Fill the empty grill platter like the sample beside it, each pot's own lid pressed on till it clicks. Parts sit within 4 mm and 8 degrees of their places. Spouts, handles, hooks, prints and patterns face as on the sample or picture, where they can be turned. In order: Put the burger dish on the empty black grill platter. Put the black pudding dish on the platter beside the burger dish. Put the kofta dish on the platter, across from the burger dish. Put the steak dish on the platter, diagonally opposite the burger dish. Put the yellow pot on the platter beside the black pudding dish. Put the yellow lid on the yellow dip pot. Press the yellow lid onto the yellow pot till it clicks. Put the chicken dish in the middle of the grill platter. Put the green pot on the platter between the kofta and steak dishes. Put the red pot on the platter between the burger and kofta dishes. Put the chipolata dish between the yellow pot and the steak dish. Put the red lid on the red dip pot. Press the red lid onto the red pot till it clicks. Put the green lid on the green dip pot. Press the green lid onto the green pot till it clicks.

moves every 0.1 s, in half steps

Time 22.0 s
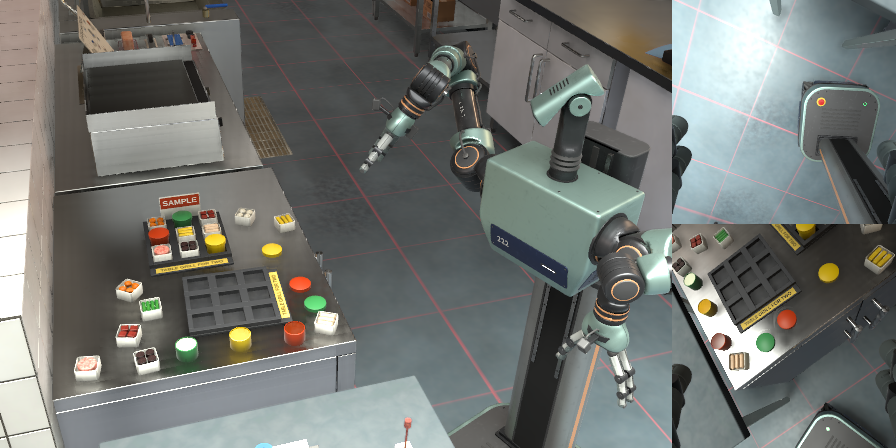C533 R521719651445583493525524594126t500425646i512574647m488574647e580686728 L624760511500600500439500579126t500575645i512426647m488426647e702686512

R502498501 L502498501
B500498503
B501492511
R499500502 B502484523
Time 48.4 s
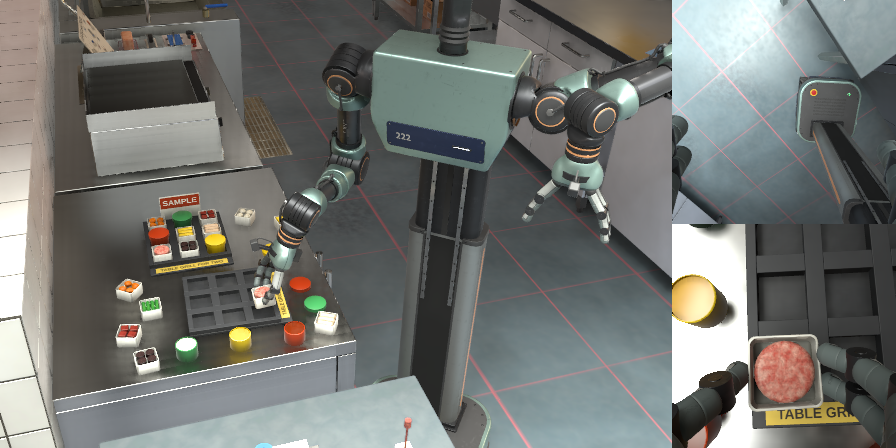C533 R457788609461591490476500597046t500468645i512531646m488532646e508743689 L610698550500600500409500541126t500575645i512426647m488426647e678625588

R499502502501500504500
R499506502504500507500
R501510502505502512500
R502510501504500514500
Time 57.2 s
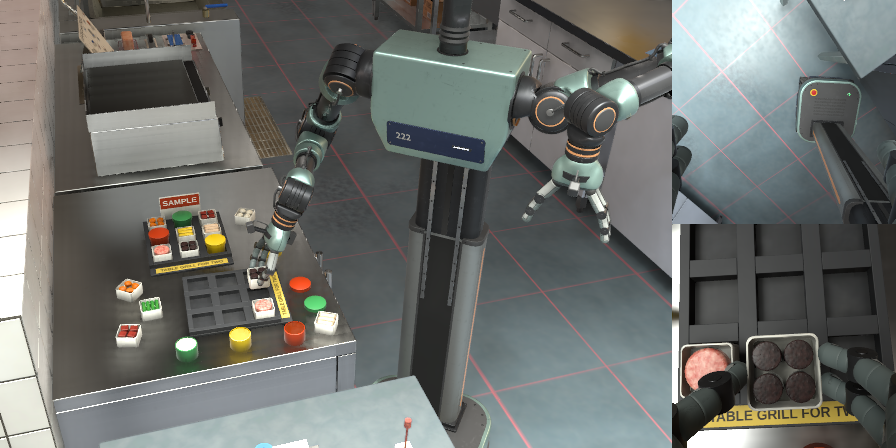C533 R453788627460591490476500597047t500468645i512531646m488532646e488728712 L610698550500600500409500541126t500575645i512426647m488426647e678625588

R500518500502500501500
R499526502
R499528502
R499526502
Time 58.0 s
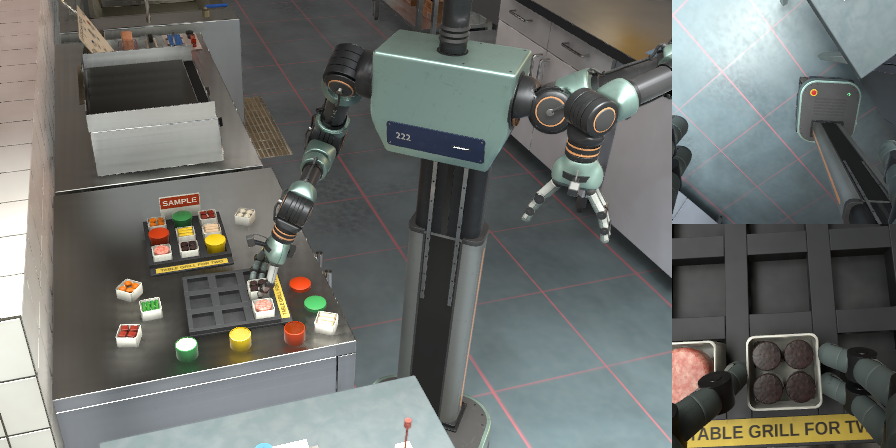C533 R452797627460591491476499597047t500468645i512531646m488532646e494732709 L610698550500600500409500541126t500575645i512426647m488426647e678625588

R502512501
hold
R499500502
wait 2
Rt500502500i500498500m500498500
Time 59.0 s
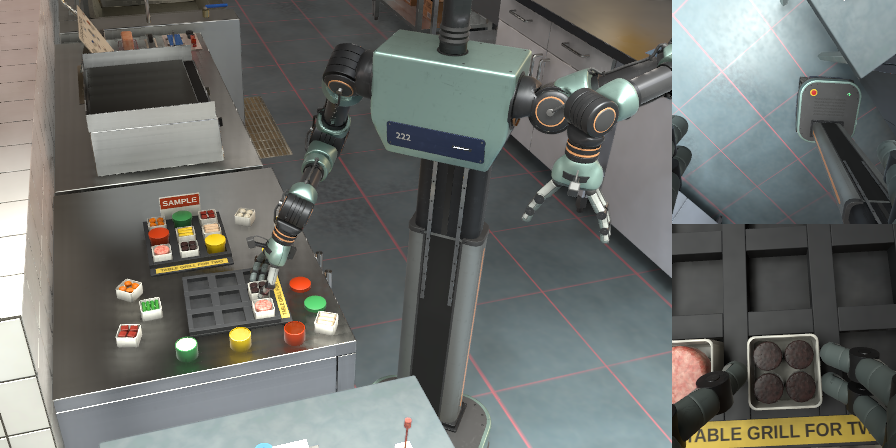C533 R452798627460591491476499597051t500465646i512534647m488534646e495732709 L610698550500600500409500541126t500575645i512426647m488426647e678625588

R500488500t500497500i500502500m500502500
R500476500
R494466498500502500500t500497500i500503500m500503500
R472466482500508500500t500498500
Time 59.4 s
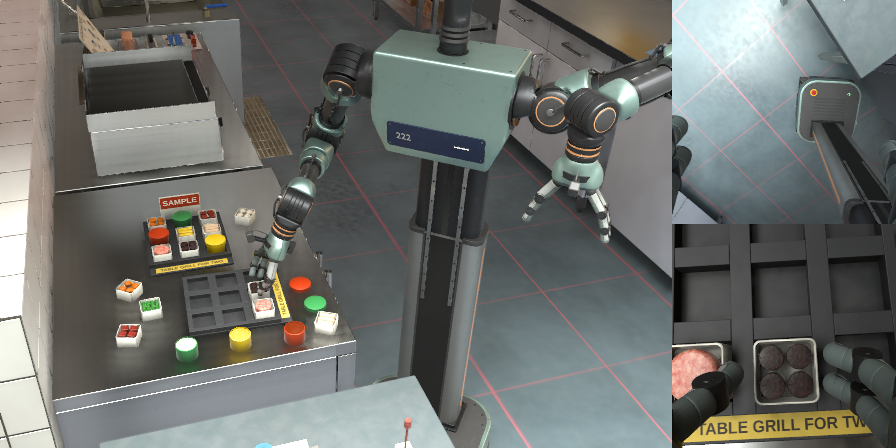C533 R452793627460591491477499597056t500462646i512536647m488536647e493731709 L610698550500600500409500541126t500575645i512426647m488426647e678625588

R443470461500514500500
R419480448500518500500
R405490446500520500500
R399496453500522500500
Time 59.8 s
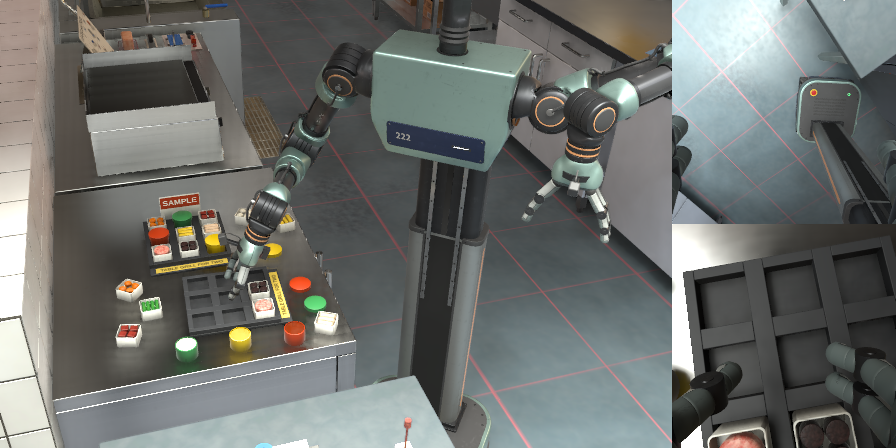C533 R434790616459591497491499600058t500462646i512537647m488537647e478734697 L610698550500600500409500541126t500575645i512426647m488426647e678625588

R396496462500522500500
R393496474500522500500
R394498486498522499500
R390498498498524501500
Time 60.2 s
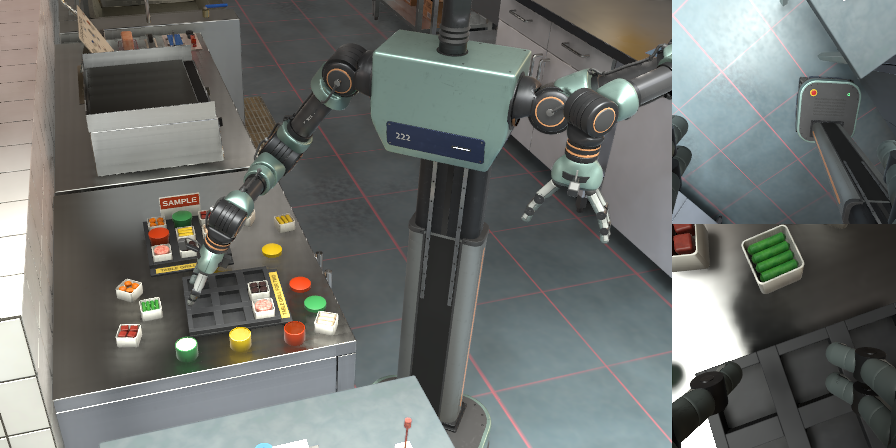C533 R412790611460592503507499600058t500462646i512537647m488537647e464732684 L610698550500600500409500541126t500575645i512426647m488426647e678625588

R389498510499524502500
R392498523500524500500
R397498533500522500500
R400498544499522502500
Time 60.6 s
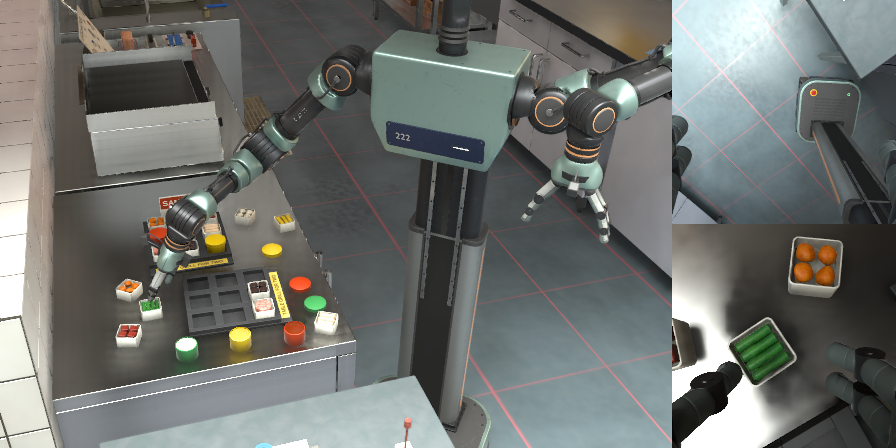C533 R389790616461592511524499597058t500462646i512537647m488537647e454727677 L610698550500600500409500541126t500575645i512426647m488426647e678625588

R404498552499522502500
R416498555499518502500
R426498554499516502500
R449500542500512500500
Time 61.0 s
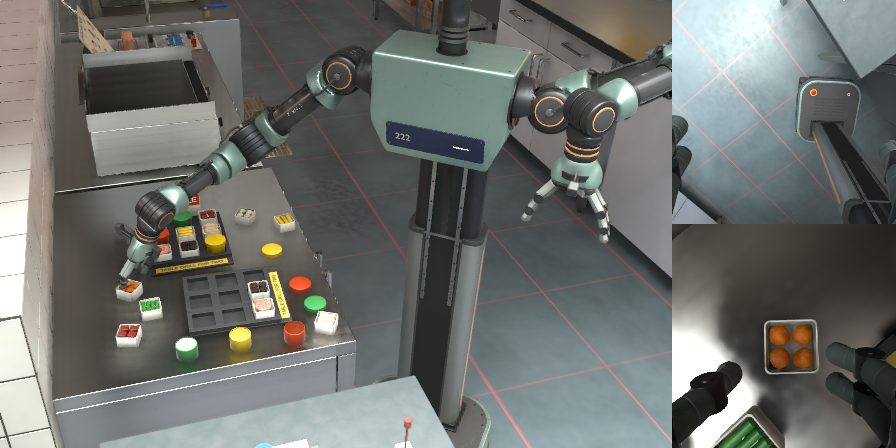C533 R371790627462591515537500593058t500462646i512537647m488537647e447721675 L609698550500600500409500541126t500575645i512426647m488426647e678625588

R470500527500506500500
R488498513
hold
hold
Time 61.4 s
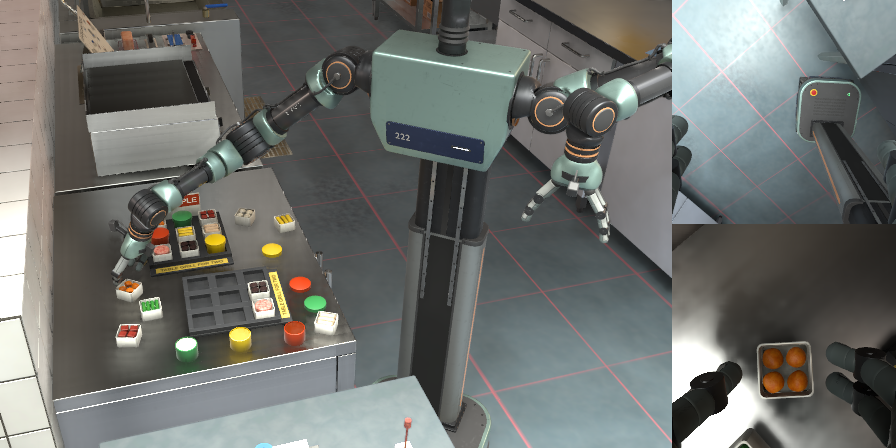C533 R369790629463591516538500592058t500462646i512537647m488537647e446719674 L610698550500600500409500541126t500575645i512426647m488426647e678625588

R502498501
hold
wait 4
R504496501
hold
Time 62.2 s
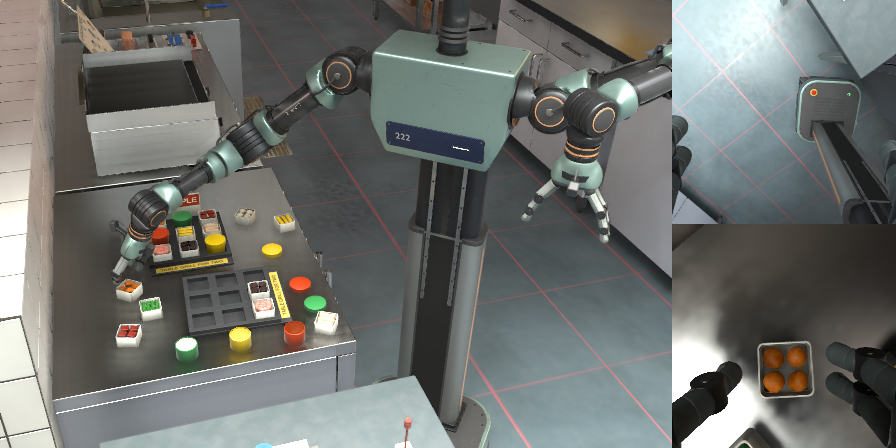C533 R369790629463591516538500592058t500462646i512537647m488537647e446719674 L610698550500600500409500541126t500575645i512426647m488426647e678625588

hold
R501498502
hold
R501502502
R502510501
R502522499
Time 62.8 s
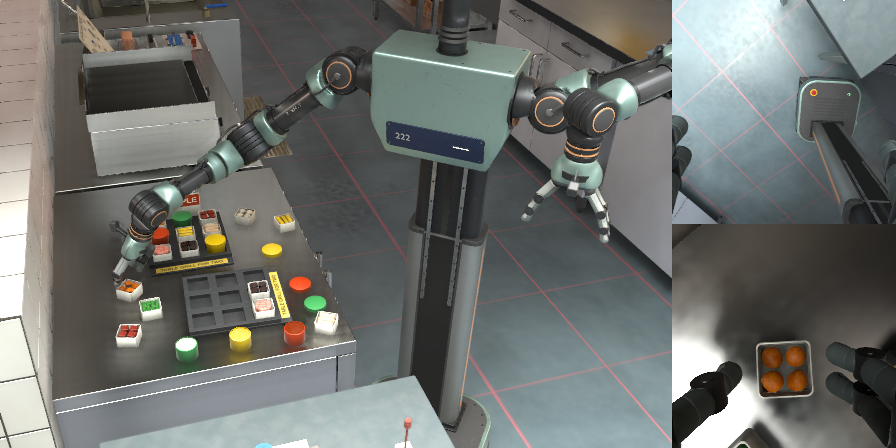C533 R369791629463591516538500592058t500462646i512537647m488537647e446720674 L610698550500600500409500541126t500575645i512426647m488426647e678625588

R502530501
R504534501
R502534501499498502500
R502528501t500509500i500491500m500492500
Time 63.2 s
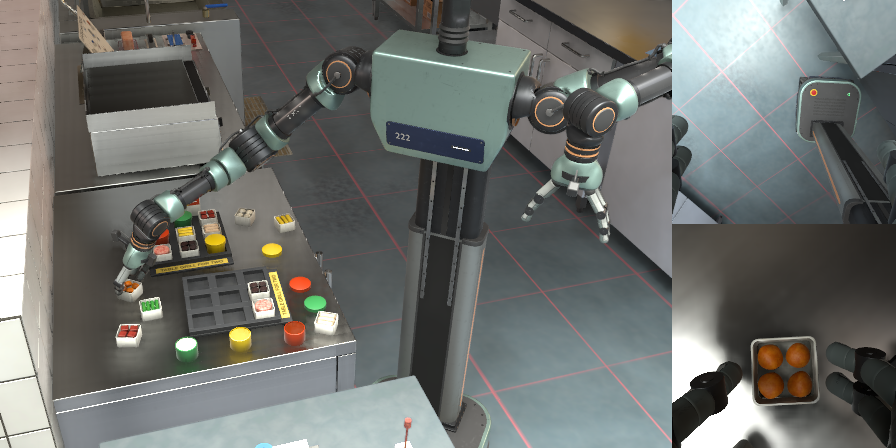C533 R369798629463591516538500593058t500462646i512537647m488537647e448722670 L610698550500600500409500541126t500575645i512426647m488426647e678625588

R501516502t500502500i500499500m500499500
R502506501t500505499i500496499m500496499
R502502501t500505500i500495500m500495500
Ri500495500m500495500
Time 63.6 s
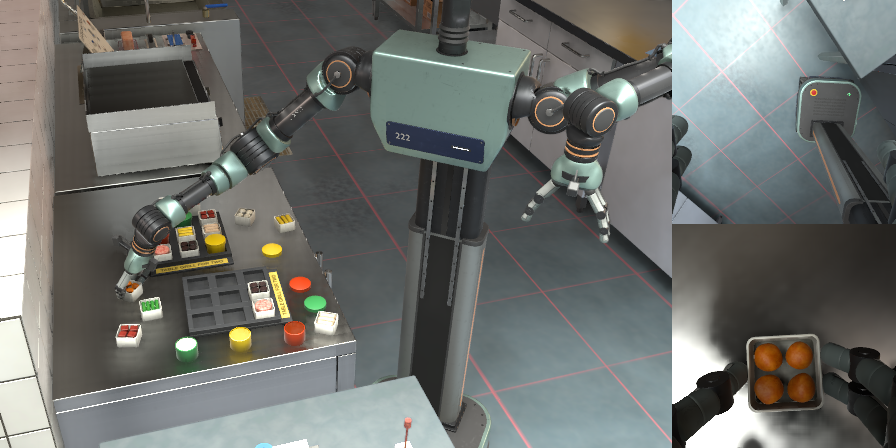C533 R369801629462591516538500593047t500468646i512532647m488532646e449723669 L610698550500600500409500541126t500575645i512426647m488426647e678625588

Rt500500501i500500501m500501500
Rt500503499i500498499m500498500
R501498502t500505499i500497499
R501494502t500506499i500495499m500496500
R501484502t500505499
R502468501500496500500m500496499
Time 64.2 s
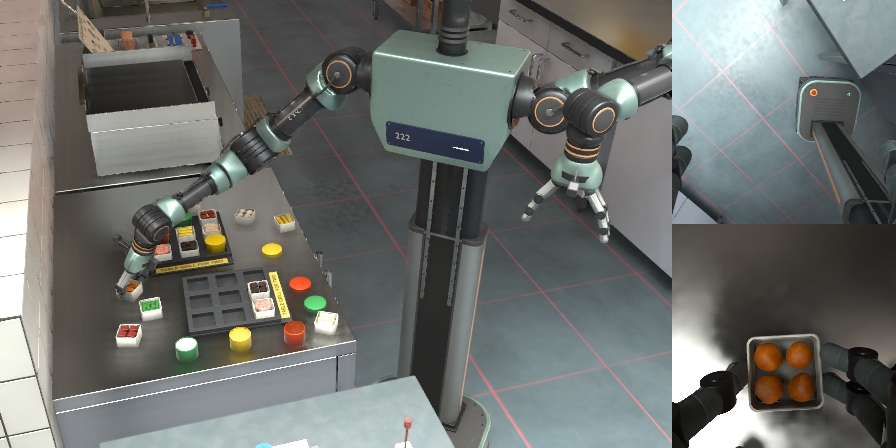C533 R369800629462591516538500593047t500468646i512532647m488532647e449723670 L609698550500600500409500541126t500575645i512426647m488426647e678625588

R519454493500488500500
R545440480500478500500
R572448464498472499500
R592468453498470499500
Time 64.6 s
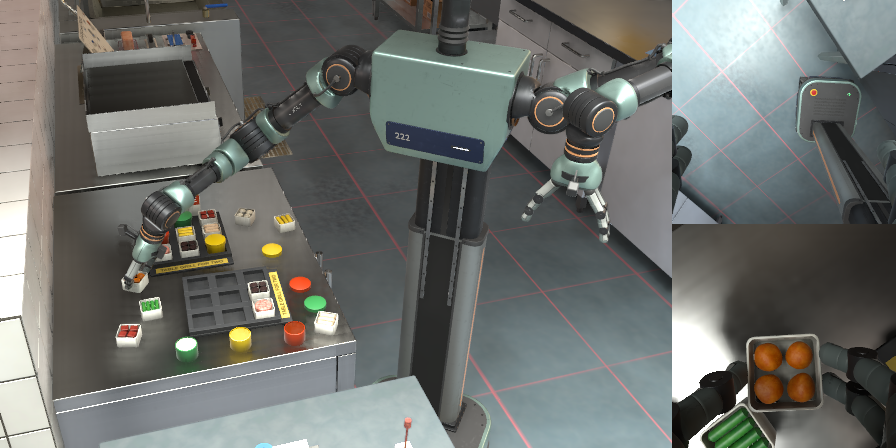C533 R377790624460591510525500597047t500468646i512532647m488532646e448720680 L609698550500600500409500541126t500575645i512426647m488426647e678625588

R605486446501468498500
R603496444501468498500
R603498444500468500500
R603498446500468500500
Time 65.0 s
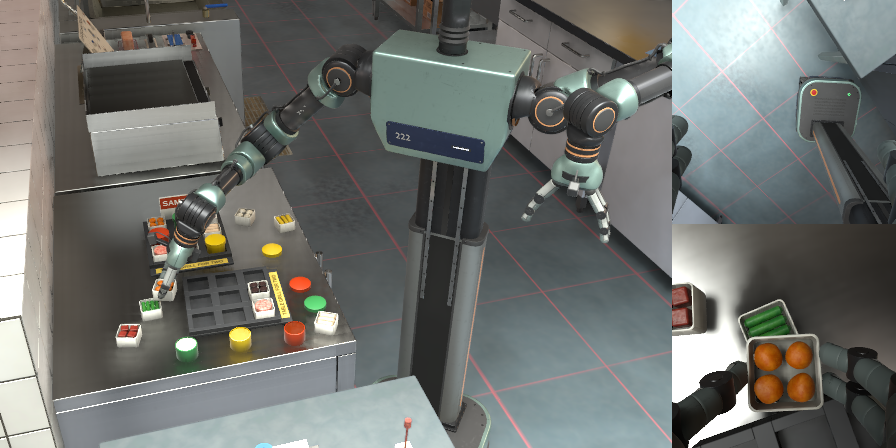C533 R399788612459591501501500600047t500468646i512532647m488532646e455725684 L610698550500600500409500541126t500575645i512426647m488426647e678625588

R600498449500470500500
R593498451500470500500
R575498461500476500500
R551498473500484500500
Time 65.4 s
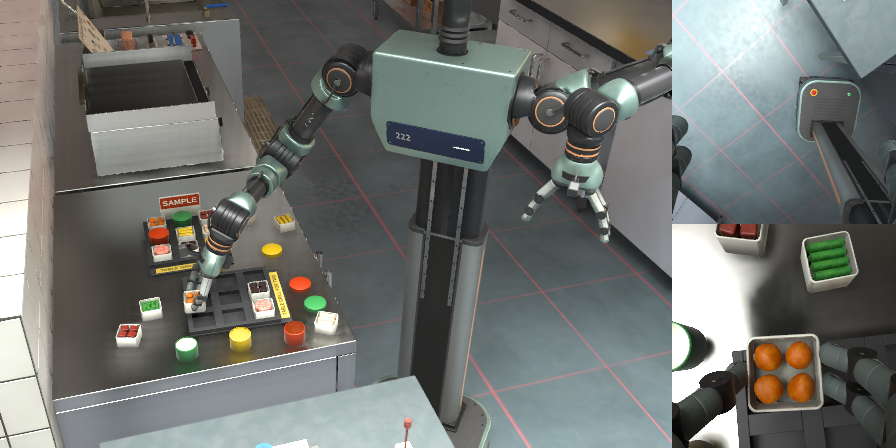C533 R418788602460591492481500598047t500468646i512532647m488532646e467735682 L610698550500600500409500541126t500575645i512426647m488426647e678625588

R527500487500492500500
R509500496
R502498501
R499498502498500499500
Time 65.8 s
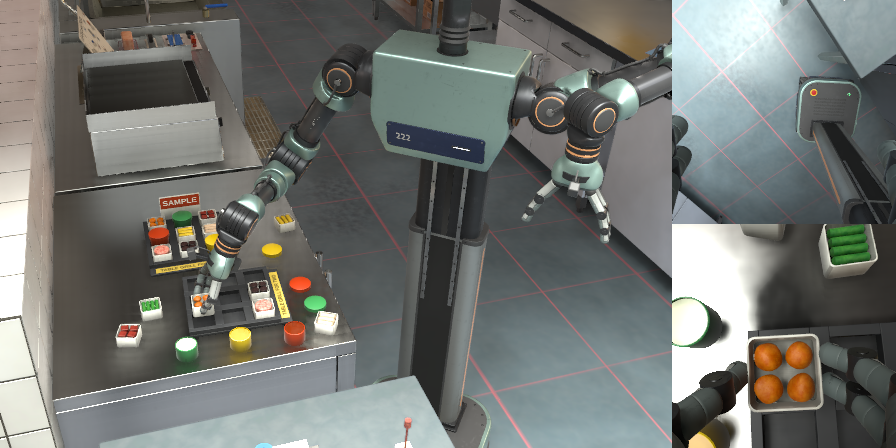C533 R421788600460591491477499597047t500468646i512532647m488532646e470737681 L610698550500600500409500541126t500575645i512426647m488426647e678625588

hold
hold
hold
R501506502
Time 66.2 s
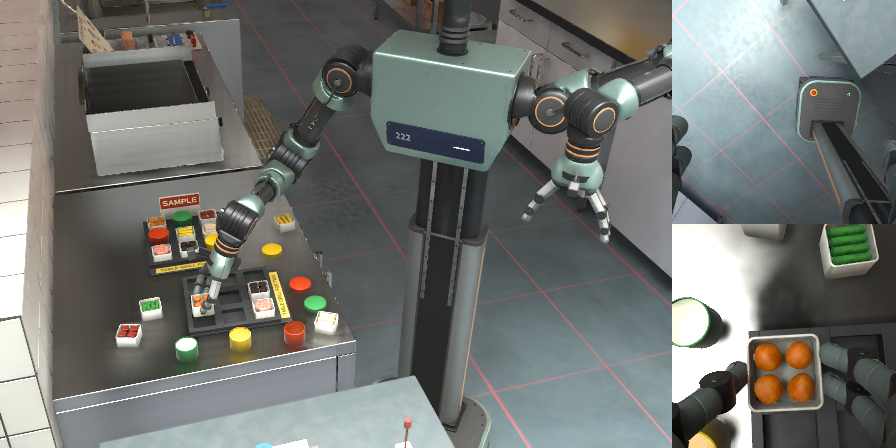C533 R421788600460591490477500597047t500468646i512532647m488532646e470736681 L610698550500600500409500541126t500575645i512426647m488426647e678625588

R501516502
R499524504
R499528504
R501524502
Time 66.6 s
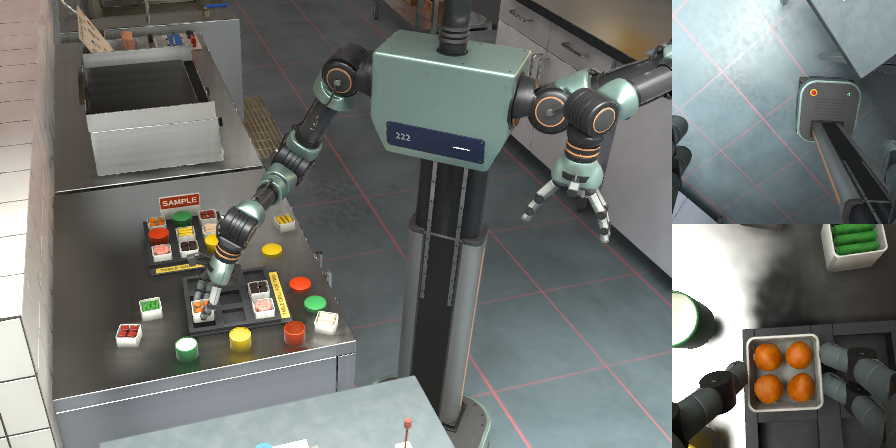C533 R421794600460591490477500597047t500468646i512532647m488532646e472738681 L610698550500600500409500541126t500575645i512426647m488426647e678625588

R502520501
R499516502
R501516502
R501514502
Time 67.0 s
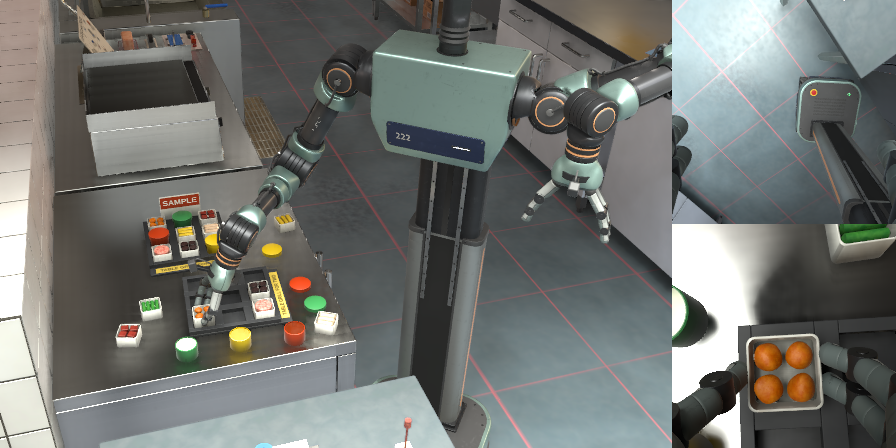C533 R421798600460591490477500597047t500468646i512532647m488532646e474739680 L610698550500600500409500541126t500575645i512426647m488426647e678625588

R501510502
R499504502
hold
hold
Rt500503500i500498500m500498500
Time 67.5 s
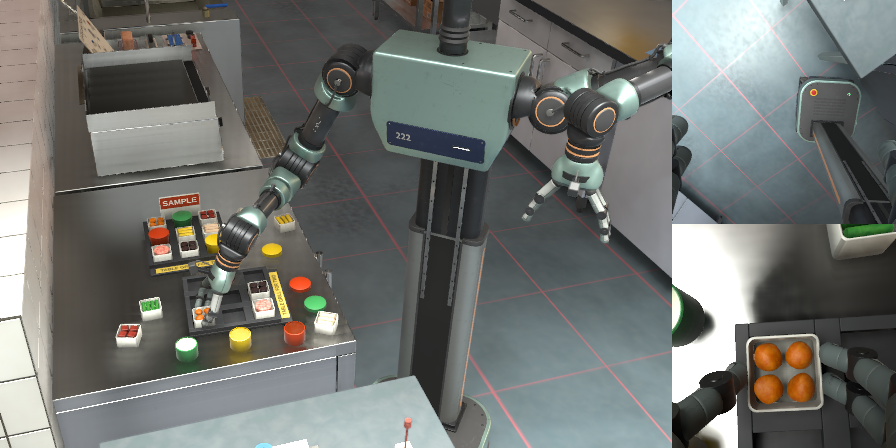C533 R421799600460591490477500597047t500468646i512532647m488532646e475739679 L610698550500600500409500541126t500575645i512426647m488426647e678625588

R500498500t500501500i500499500m500500501
Rt500498500i500502500m500502500
R499496502t500497500i500503500m500503500
R499494502t500496500i500504500m500504500
